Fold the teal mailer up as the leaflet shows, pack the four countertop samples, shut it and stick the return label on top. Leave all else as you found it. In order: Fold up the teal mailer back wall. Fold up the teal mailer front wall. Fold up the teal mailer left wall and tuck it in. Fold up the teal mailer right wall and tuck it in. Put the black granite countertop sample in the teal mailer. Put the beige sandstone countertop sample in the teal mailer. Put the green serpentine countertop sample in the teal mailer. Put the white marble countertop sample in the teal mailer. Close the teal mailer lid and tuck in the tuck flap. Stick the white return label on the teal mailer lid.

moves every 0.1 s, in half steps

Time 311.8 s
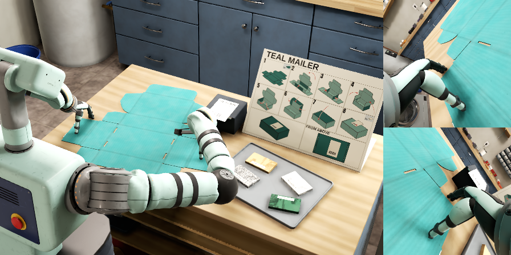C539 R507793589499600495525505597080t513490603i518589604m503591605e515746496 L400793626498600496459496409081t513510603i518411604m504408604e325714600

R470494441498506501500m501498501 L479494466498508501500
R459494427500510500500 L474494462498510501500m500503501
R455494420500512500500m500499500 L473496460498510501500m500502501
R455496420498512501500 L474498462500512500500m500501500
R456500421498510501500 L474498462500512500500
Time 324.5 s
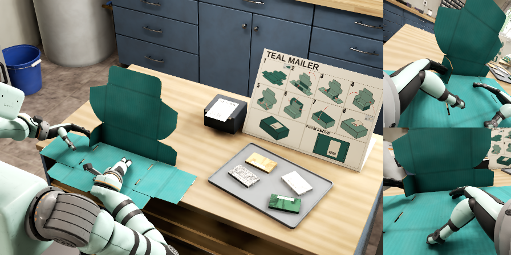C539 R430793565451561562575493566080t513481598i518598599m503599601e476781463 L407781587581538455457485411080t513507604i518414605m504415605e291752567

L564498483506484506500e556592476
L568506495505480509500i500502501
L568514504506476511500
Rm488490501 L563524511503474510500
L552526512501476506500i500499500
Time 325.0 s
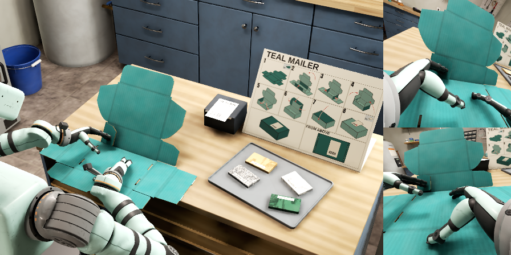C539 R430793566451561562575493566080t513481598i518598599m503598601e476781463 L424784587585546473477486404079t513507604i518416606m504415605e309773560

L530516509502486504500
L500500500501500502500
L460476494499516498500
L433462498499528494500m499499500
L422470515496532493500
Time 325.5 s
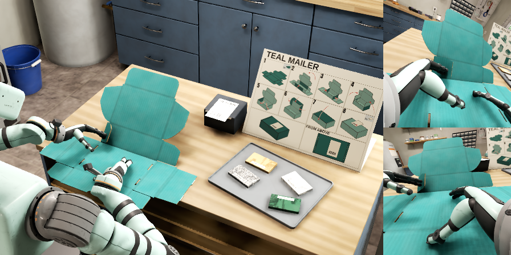C539 R430793566451561562575493566080t513481598i518598599m503598600e476781463 L419782587583545467470487406079t513507604i518416606m504415605e304769562

L430484531494532494500m500499500
L453494544488522495500
L474498553485512497500
Rm489490502 L489500554483510498500
L509508561470514496500
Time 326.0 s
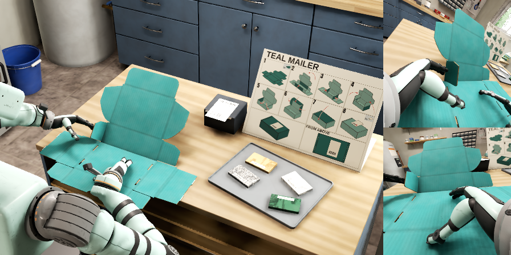C539 R430793566451561562575493566080t513481598i518598599m503598600e476781463 L407781600576535445451475416079t513507604i518416606m504414605e296748572

L527514570456516494500
L547514545466514496500
L564512508485508497500
L540500478506504494500
L504484461523506492500
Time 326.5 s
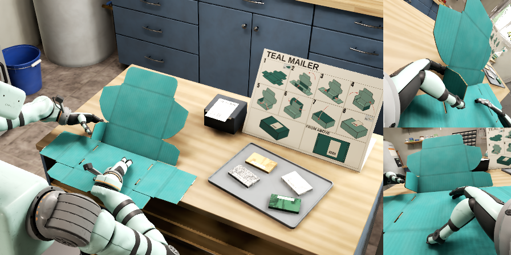C539 R430793566451561562575493566080t513481598i518598599m503598600e476781463 L417783605571521433441466427080t513507604i518415606m504414605e315758573

L482480455528506489500i500499500
L477486453528506489500
Rm489490503 L475494475523500492500
L471500505514494497500
L460506502511486499500
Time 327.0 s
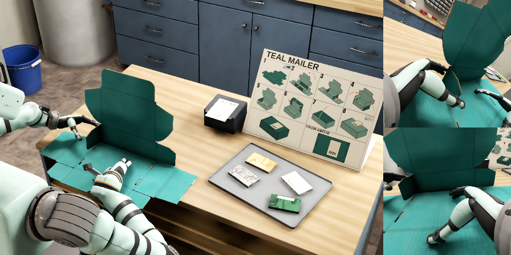C539 R430793565451561562575493566080t513481598i518598599m503598601e476781463 L410781600573530439440486421081t513507604i518414605m504414605e304760569

L447508479511478496500i500501500
L434510445516470491500e404480457
L430510418519468489500e399432473
L452504433511480492500
Rm489490502 L482500471503492496500
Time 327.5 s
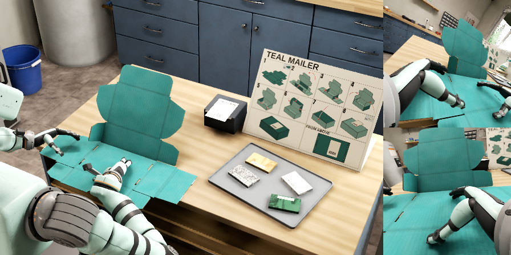C539 R430793565451561562575493566080t513481598i518598599m503599601e476781463 L395784587587531461459500409080t513507604i518415605m504414605e282749562

hold
hold
L504496498
hold
R501504497491500505500m489490501 L492498489498500496500
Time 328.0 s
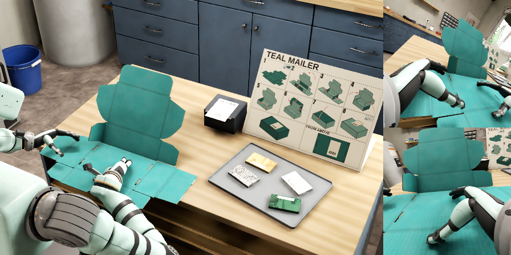C539 R430793566451561562575493566080t513481598i518598599m503598601e476781463 L395784587587531462460500408080t513507604i518414605m504414605e281748562

R504482498484494504500 L466502466496498489500e461590407
R506464499472486504500 L437506452494496485500e450624347
R507462501454472500500m492493501 L421506447493494483500
R510464501443462495500m501502500 L422508445494492481500
R513470502439458492500m507508499 L429514445493492479500
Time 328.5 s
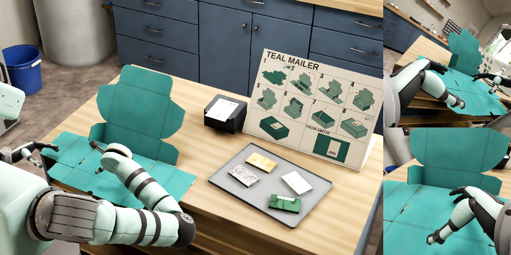C539 R432786565443579523558518579080t513481598i518598599m494591602e487765476 L377786574592516465464500407080t513507604i518414605m504414605e272772527

R514474504439458492500m509508499 L439524447492496477500
R512478505437458493500 L455540447491498475500
R509482504439458492500m505503500 L468550447491500471500
R506484503442458493500m503501500 L479552445491500471500
R504490503451466495500 L501544447492500477500
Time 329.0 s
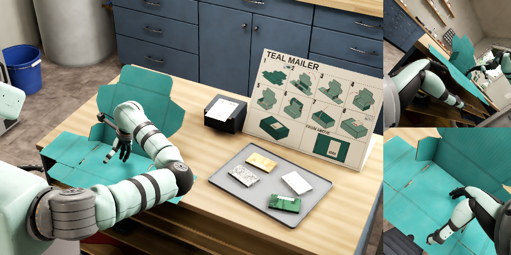C539 R435782564452577457529560574080t513481598i518598599m503598601e486741498 L367797560594490467467500406080t513507604i518414605m504414605e282785493

R502498499474480498500 L540524448496502489500
R501506497491494500500 L571508450498502496500
R500510496 L587502450
R500510496 L591500450
R501510497 L590500453e540516490
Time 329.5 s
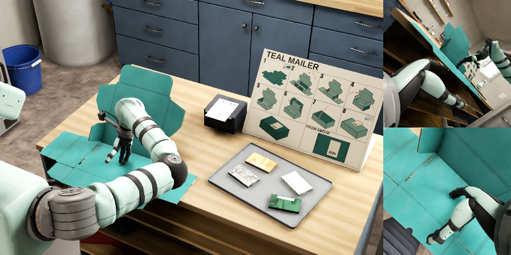C539 R435783564455573449526566571080t513481598i518598599m504597601e482739503 L385800548593486466466500406080t513507604i518414605m504414605e294790485

R499510498 L574500460e530512497
R498510496m499502500 L537500480e514506501
Rm499504499 L509498495e502502504
Rm499505499 Le497500504
Rm499506499
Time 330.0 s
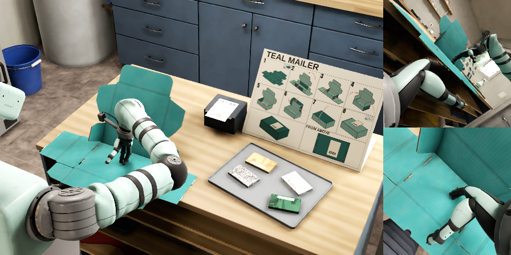C539 R435784564456574450526565572080t513481598i518598599m504594600e482740503 L395800543593486466466500406080t513507604i518414605m504414605e298791484

Rm499507499
Rm498508499
Rm498509499
hold
Rm498510499
R500506496496500502500m498510498
Rm498511498
L498496501
Rm498512497 L498474501497500511500
Rm498513497 L503446501492502523500e405474593
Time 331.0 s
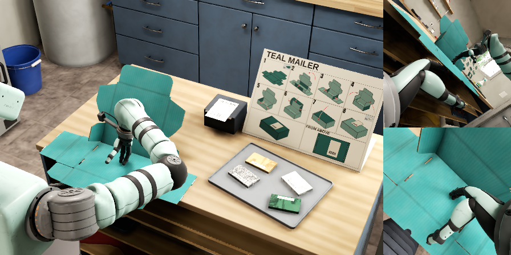C539 R435784564456574450526564572080t513481598i518598599m504595601e482739503 L395798543593489466466498406080t513507604i518414605m504414605e295790487

L510438501492502523500e376444698
Rm497513496 L511442503493500515500e402408763
Rm498514496 L502458512492498518500e458390740
Rm499514495 L501462518492496523500e498402675
Rm499515495 L512456523490496528500
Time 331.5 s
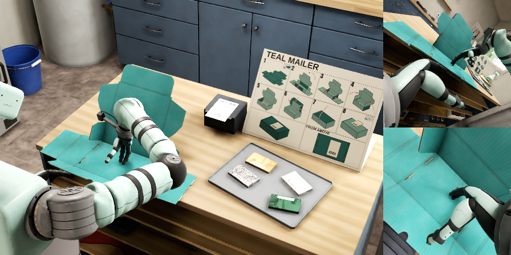C539 R435784565456574450526564572080t513481598i518598599m503596601e482739503 L396786545594505467468482407080t513507604i515414605m504414605e277768542

L524446530489496534500i504500501
Rm497515495 L531450540490494535500
L536462544490492533500
L535476540494494526500i505498500
Rm497511496 L533486535496496523500e562430564
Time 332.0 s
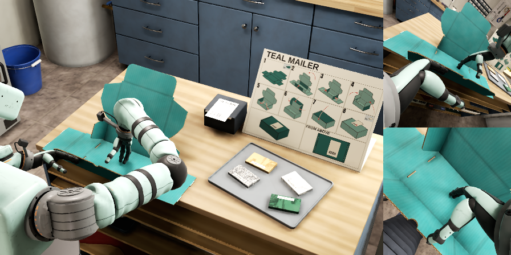C539 R435784565456575450526564572080t513481598i518598599m504600600e482739503 L403777555591530471482465408078t513507604i517418606m504414605e290748569

L533492532497496520500i504496499e585382577
Rm496510497 L535498535499498519500i503495499e606342572
R502512495496500502500 L535504538501502518500i502494498e623326549
R500514491500500500500m496509498 L529504537502502517500i501494498e620340523
R497518486510502497500 L516500525502502512500i500494498e573408504
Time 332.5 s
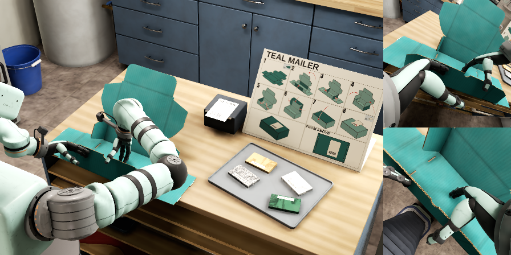C539 R435784564457576451527562574080t513481598i518598599m504600600e483739502 L410777564585544472490462408079t513507604i521415606m503416606e318710583

R495520482519502494500 Li499495498e529466498
R494522481523502492500m496509498 L504500500501500502500
R495520482519500494500 Li498496499
R496516489m496507498 L504500500m500498499
R499512494497502504500m496505498 Li498497499
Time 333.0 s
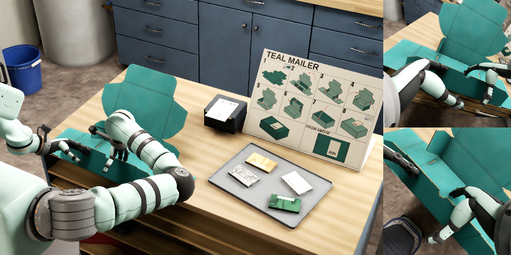C539 R434786562464588469531543585080t513481598i518598599m504603599e487744496 L410777566584547473491463408080t513507604i519414605m503415605e321705583

R501512497m496504499 Li498497499
Rm496502499 Li498497499
Rm496502500
Rm496501500 L504500503500504500500
R500510496495500503500t501500501 L506500515500510500500m500498500e496492497
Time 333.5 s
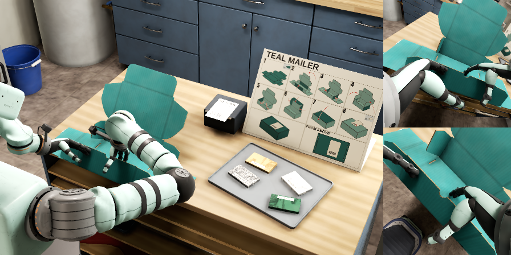C539 R434787562463588469531543585080t513481598i518598599m504602599e487744495 L410777566584547473490463408080t513507604i518414605m503415605e321705583

Rm496500501 L509500520500512500500i499498499e495484498
Rt500500501 L508498514
Rt499500500m496499502 L505498504
Rm496498502 Li501501500
Li501501501
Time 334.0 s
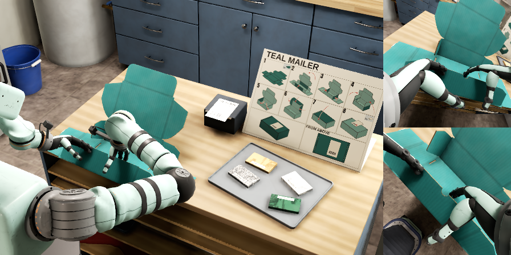C539 R434787562463588469531543585080t513481599i518598599m503602599e487744495 L411777569582547468485463408080t513507604i517412604m503416605e320703582

Rt500503501i500497501m499495503 L494498494504504498500t500494500i501506501m500503500
Rt500504501i500495502m500496501 L464496476514514492500t500489501i500512501m500509500
Rt500516505i500487504m500492502 L437498464525522487500t500487500i500513500m500512500
Rt501529506i499480505m499488503 L424504469531528485500t500488500i500511500m500512500
Rt502536504i499476504m499485504 L422510483532534487500t500489500i500510500m500512500
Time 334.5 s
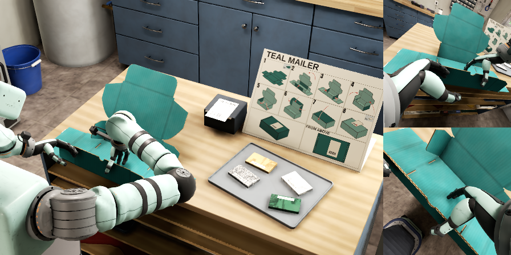C539 R434787562463588469531543585080t513494603i517585603m505598599e487744495 L400777564581546464470480407054t513494605i517427605m504428605e305708580

Rt500486495i500509498m499500502 L421512507530534488500t500488500i500512500m500511500
Rt500475494i501518496m499504502 L423510531527530492500t500495500i500510500m500505500
Rt500468491m499507501 L427510547522526499500t500497500i500505500m500504500
R501504497t500482492m499509500 L437510555519522506500t500497500i500502500e450492463
Rt499501500i500497501m499505499 L454510562517518507500t500495499i500504499m500503499e482488485
